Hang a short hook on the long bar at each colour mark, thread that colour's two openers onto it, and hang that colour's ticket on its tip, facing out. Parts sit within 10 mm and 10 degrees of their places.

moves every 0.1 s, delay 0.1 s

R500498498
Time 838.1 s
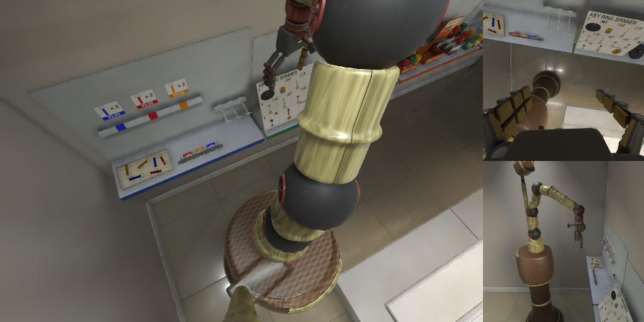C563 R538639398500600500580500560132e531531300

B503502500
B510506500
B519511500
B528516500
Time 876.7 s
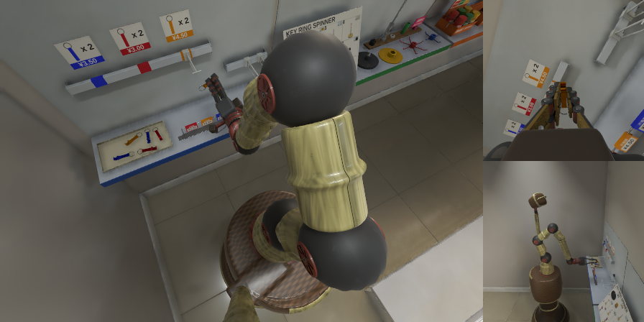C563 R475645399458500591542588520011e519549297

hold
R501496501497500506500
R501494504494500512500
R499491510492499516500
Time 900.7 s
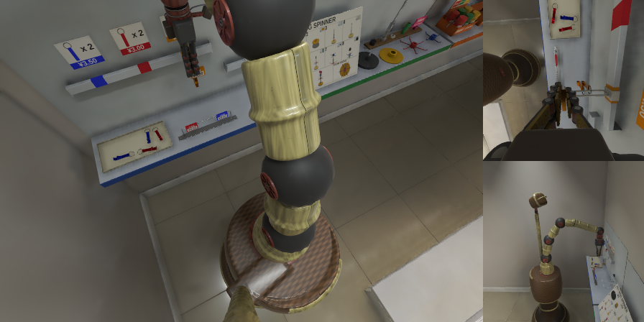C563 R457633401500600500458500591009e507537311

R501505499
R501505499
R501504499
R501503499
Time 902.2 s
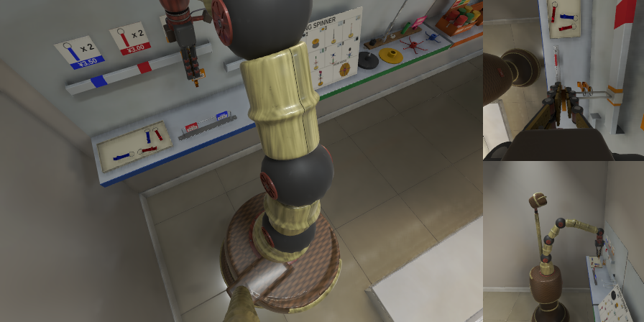C563 R457635401500600500458500591009e506537313

hold
hold
hold
hold
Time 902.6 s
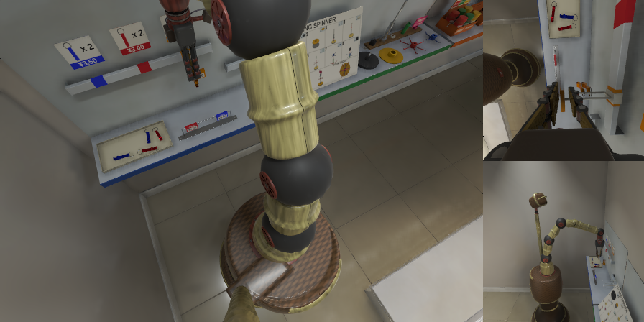C563 R457635401500600500458500591022e506537312

R501491499
R502483500
R509478502500504500500
R519480504499510500506
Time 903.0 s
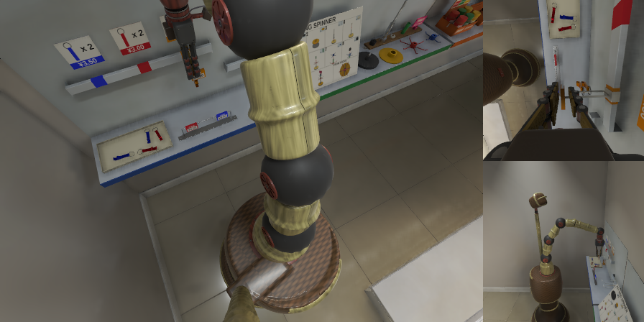C563 R458631402500600500458500591022e508536311

R535487511499519499500
R548495519498528499500
R553507529499535499500
R552516536500538499500
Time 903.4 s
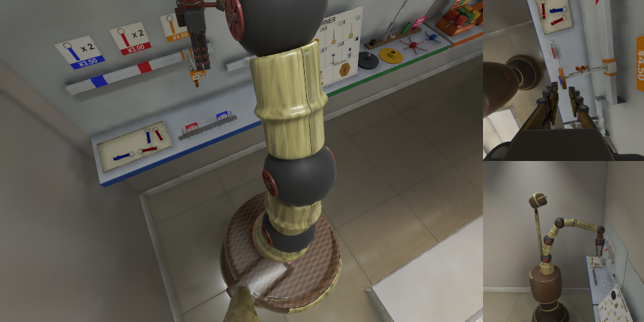C563 R472627408500600498487502599028e512537315

R547524539500539498500
R543527541501539499500
R540530542502539499500
R539530541503538499500
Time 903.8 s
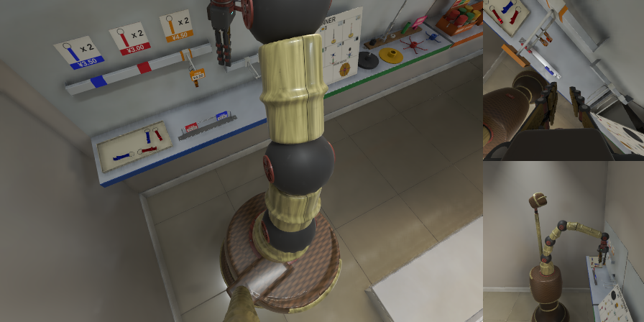C563 R493639426500600498547502588028e516543327

R537529539503536500500
R534527537502534500500
R528523531502528500500
R522519525502522500500
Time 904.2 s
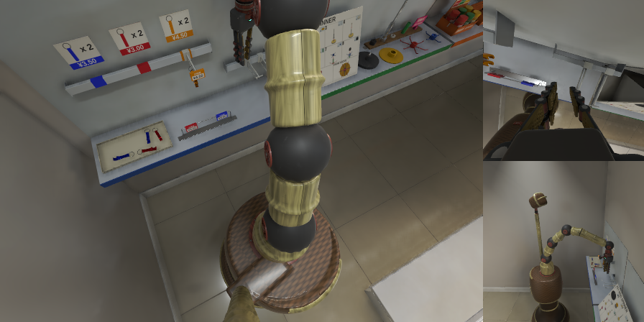C564 R506650439499600499580501560028e520552340

R514511516502515500500
R508506509502510500500
R503501503
R501499500
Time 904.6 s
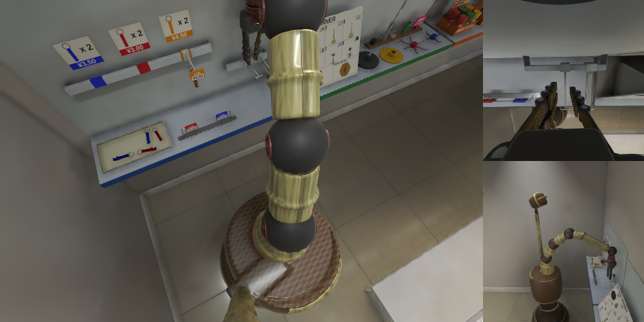C564 R511655446499600501590501543028e521555344

hold
hold
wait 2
R499498498
R499497497
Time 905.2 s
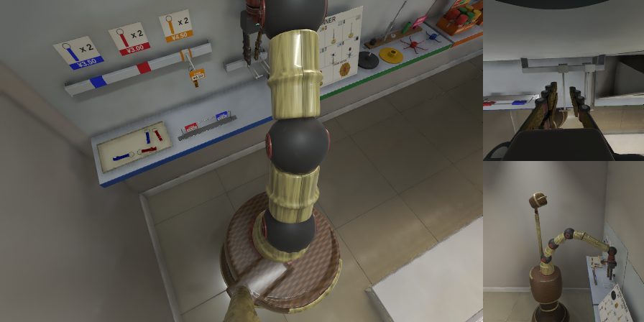C564 R511655446499600502590500543028e521555344

hold
hold
hold
R501506499
R501515499
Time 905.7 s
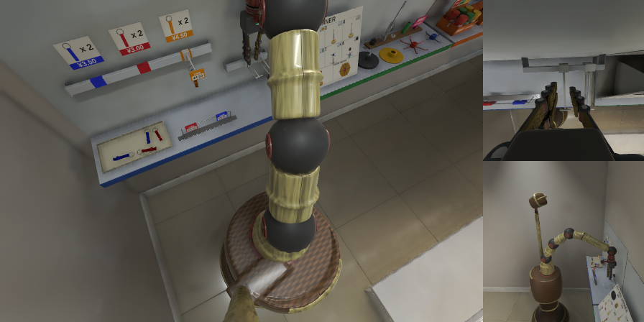C564 R511655446499600502590500543028e521555344

R501523499499501499500
R501525500
R500525499
R500523498
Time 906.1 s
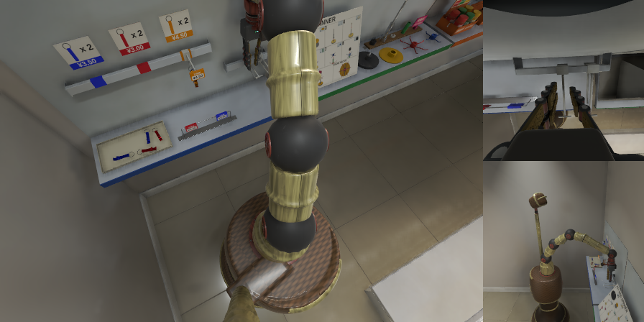C564 R512665446500600501591500542028e521559347

R500518498
R500513498
R500506498
hold
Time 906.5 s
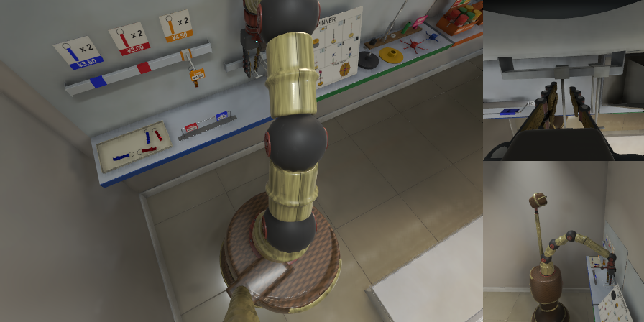C564 R512673446500600501591500542028e521561349

hold
R500498499500500500472
hold
R500499499
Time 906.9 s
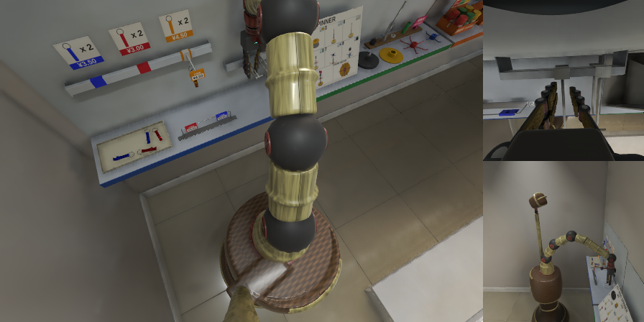C564 R512673446500600501591500542028e521561349

hold
hold
hold
hold
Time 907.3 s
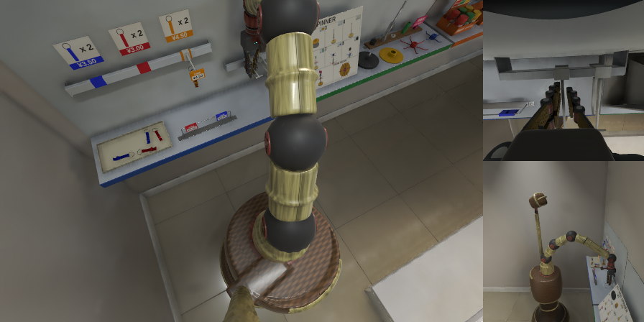C564 R512673446500600501591500542005e521561349

hold
hold
hold
hold
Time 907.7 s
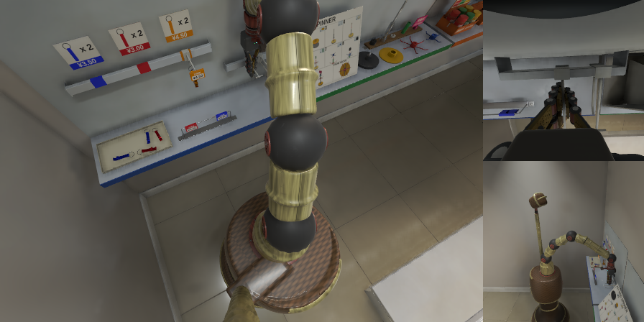C564 R512673446500600501590500543003e521561349

hold
R500491499
R500482499
R499473499
R498469496
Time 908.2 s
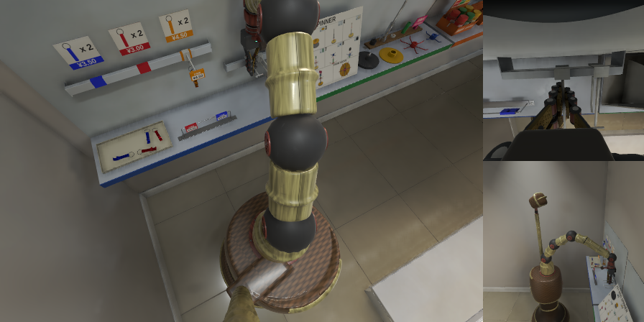C564 R512669446500600500590500543003e521559347

R493471486
R487476472
R480481456499500499500
R475481446498499499500
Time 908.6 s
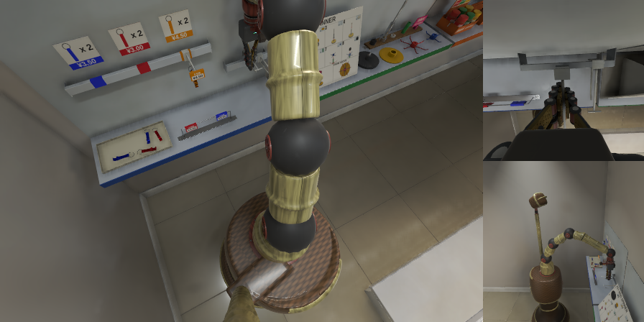C564 R507658436500600501591499542003e519551337

R473483441497499499500
R472484441497499499500
R472485442497498499500
R470484443497497499500
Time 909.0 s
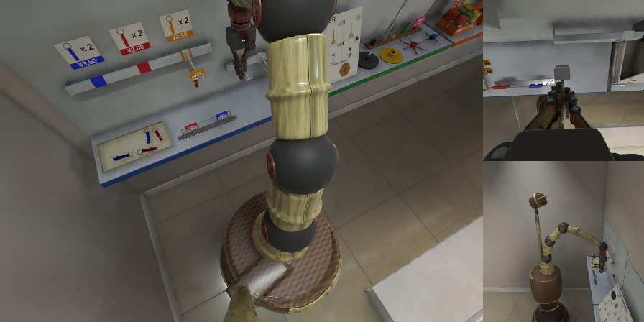C563 R496652414502600499590499544003e517540320

R468483443497495499500
R465484445498494499500
R461484448499493500500
R457484453499493500500
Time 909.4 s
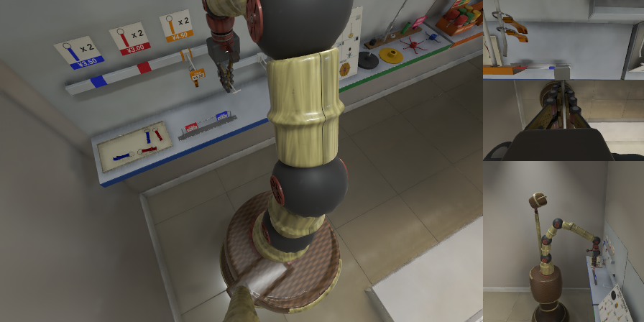C563 R484647394504600498587498550003e515534304

R450483464499493501500
R444483476500494501500
R439484491501497502500
R437485503502500502500
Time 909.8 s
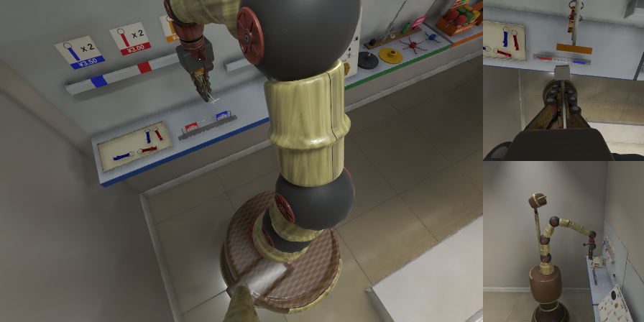C563 R463641382504600499582497557003e510533300

R438486515502502503500
R440486522503505504500
R443486528503507504500
R446487530504508504500
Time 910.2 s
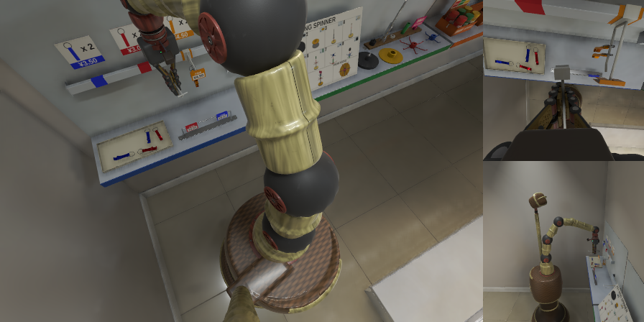C563 R438636388501600502585498553003e499538308

R454490528504508504500
R463492524503507504500
R475493517502505503500
R485495511502503502500
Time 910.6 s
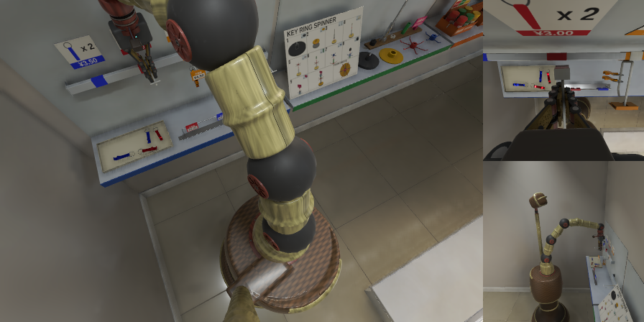C563 R420632398498600506590499544003e490544316

R494497505
hold
hold
hold
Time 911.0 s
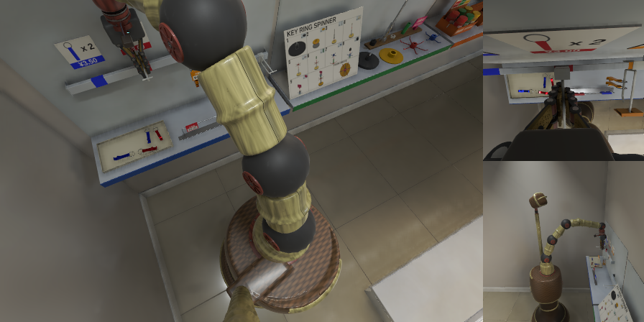C563 R418631400497600507590500543003e489545316

hold
hold
R502499501
R503499501
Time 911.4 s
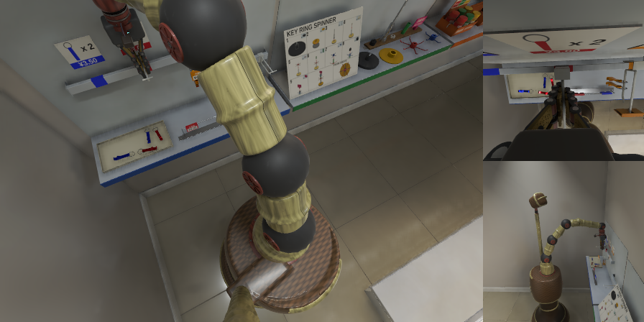C563 R418632400497600507590500543003e489545316

hold
R503498500
hold
hold
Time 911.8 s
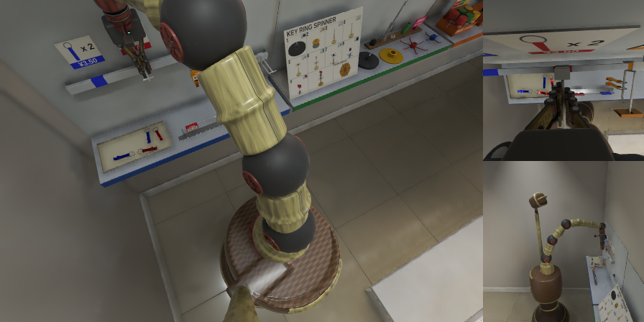C563 R418632400497600507590500543003e489545317

hold
R501501500
R501503499
R502504499
R502503499
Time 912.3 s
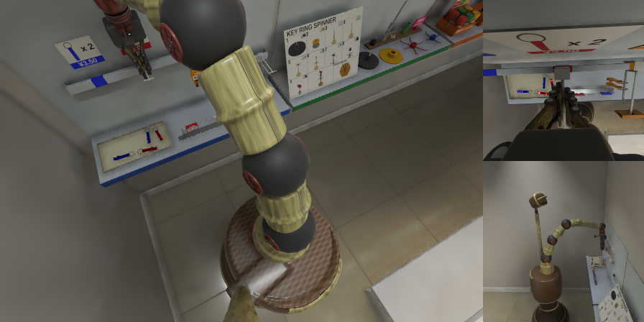C563 R418633400497600507590499543003e489545317

R502503500499500500500
R501503501
R501502502497500499500
R501501501496500499500
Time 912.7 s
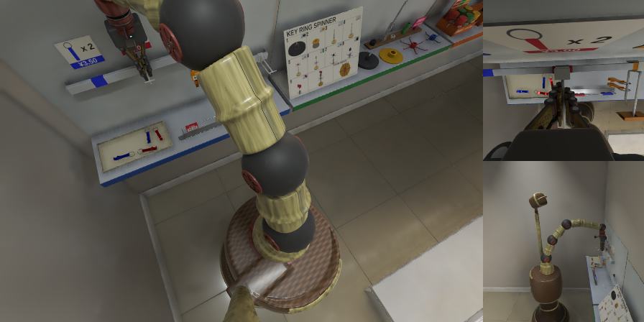C563 R418635401498600504590500543003e488546318

R501502500496500498500
R501503500496500498500
R501503500497500499500
R502503500498500499500
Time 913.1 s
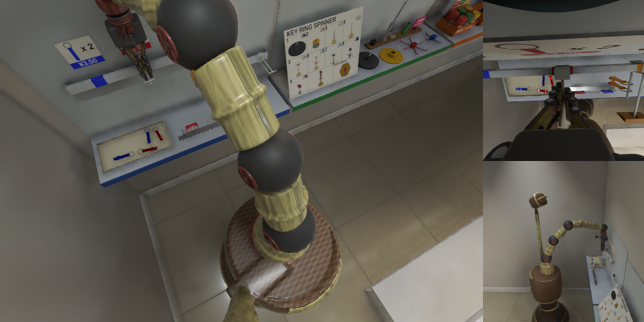C563 R418637401500600500590500543003e486549322

R502503499499500500500
R501503499
R502503499
R502504500
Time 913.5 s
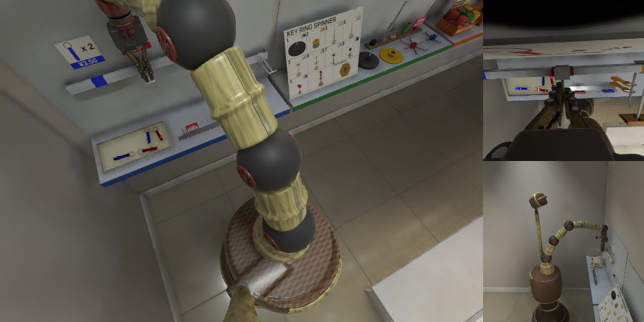C563 R418639401500600499590500543003e485550322

R502504500
R501504500
R501503500
R502504499
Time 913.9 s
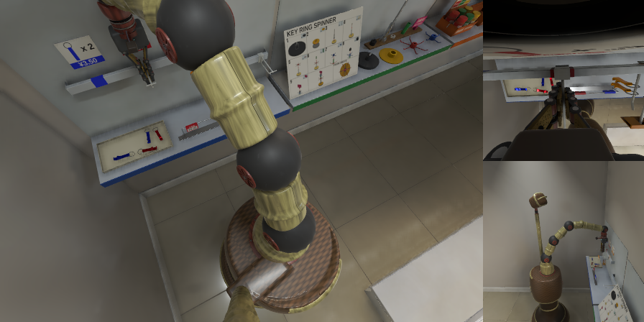C563 R418641401500600499590500543003e485550323

R502504499
R502503500
hold
hold
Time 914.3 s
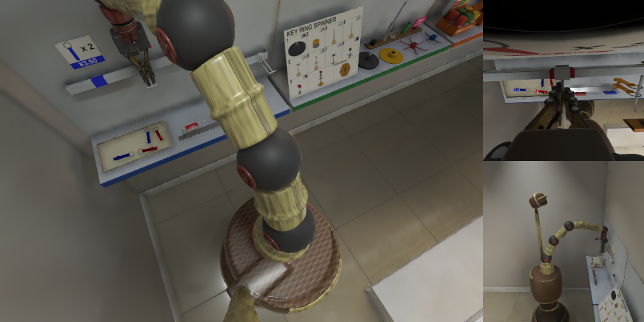C563 R418643401500600499590500543003e485550323

R502501499499500500522
hold
hold
hold
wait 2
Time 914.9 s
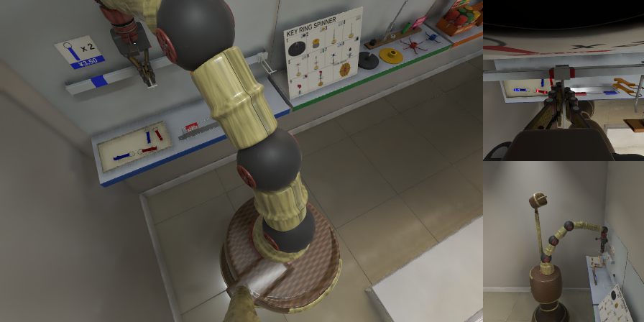C563 R418643401500600499590500543011e485551323

R502497500500500500500
hold
R501496500
R501490500
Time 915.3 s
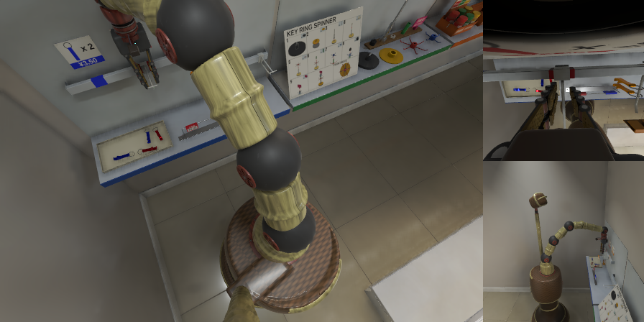C563 R418643401500600499590500543028e485550323

R501481499
R500471497501503500500
R497466494501506499490
R490473486501513499500
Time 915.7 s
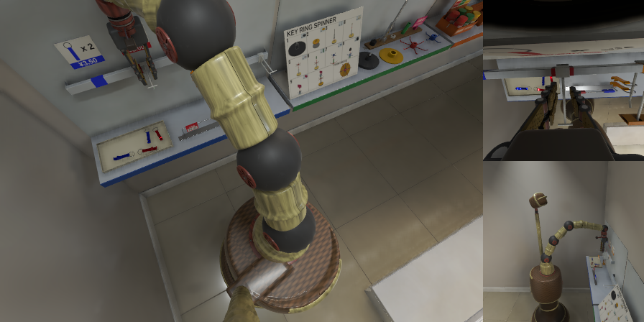C563 R417633400501600499592499539028e485548321

R483488478501521499500
R479512473500530499500
R480531471500537499500
R485547471500541499500
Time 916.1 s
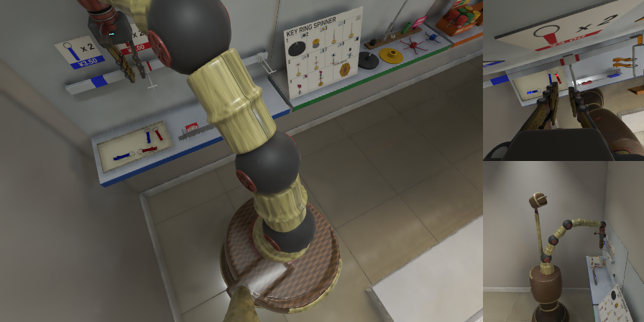C563 R410634392502600500600498509018e482549318

R489552472501543500500
R492555473502543500500
R493556474502543500500
R494556474502542500500
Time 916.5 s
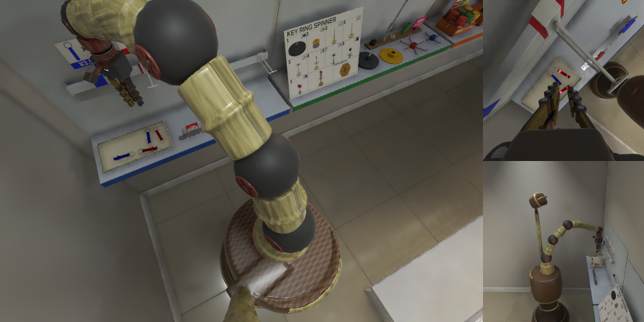C563 R405656380504600500587497451018e477552315

R494556474501541500500
R495552476501539500500
R496548478502535500500
R498539482502529500500
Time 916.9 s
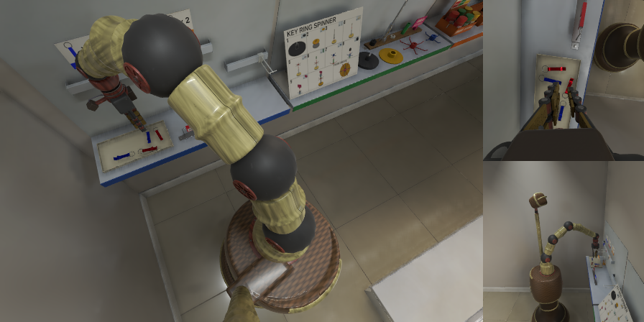C563 R402679371505600500547498412018e471557315

R499529486501522500500
R499518491501515500500
R500511494500509500500
R501504497500504501500
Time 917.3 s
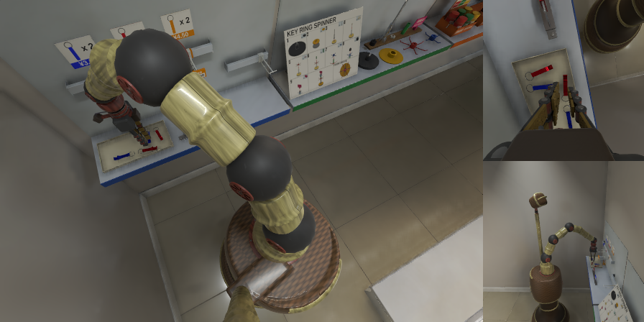C563 R401691365506600501520499402018e468561315

hold
hold
R501498500500500500500
hold
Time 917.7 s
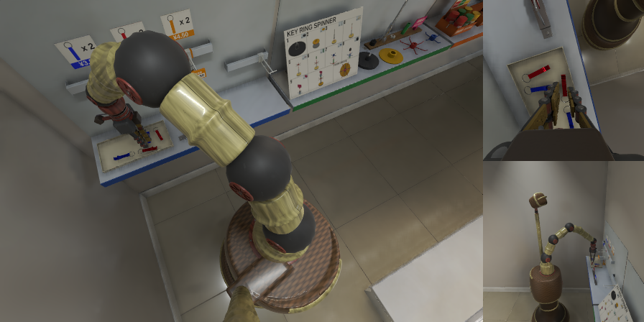C563 R401692365505600500518499402018e468561315

hold
R502499499500500500504
R502501500500499500500
R503503500500498500500
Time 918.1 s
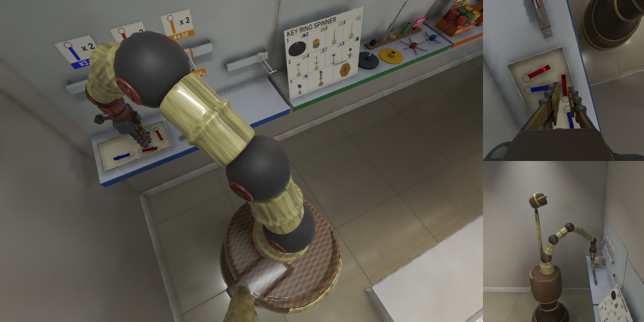C563 R401692365505600500518499402018e468561315

R503504501500497500500
R503504500
R503504500501498501500
R502504500
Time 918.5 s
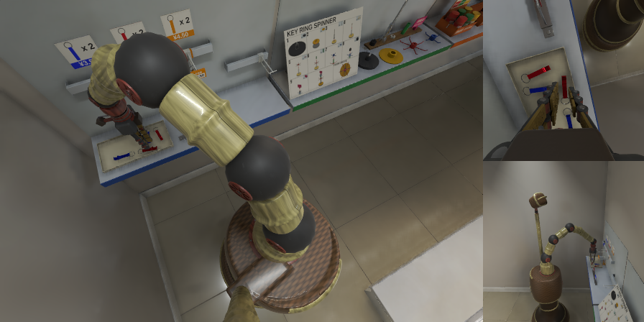C563 R402694365505600500521499402022e467562315

R502504500
R501504501
R502504500
R502504500
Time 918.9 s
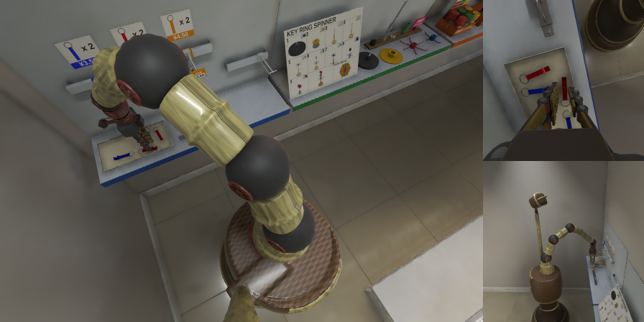C563 R402697365505600501522500403022e467563316

R502504500
R501504500
R501504500
R502504500
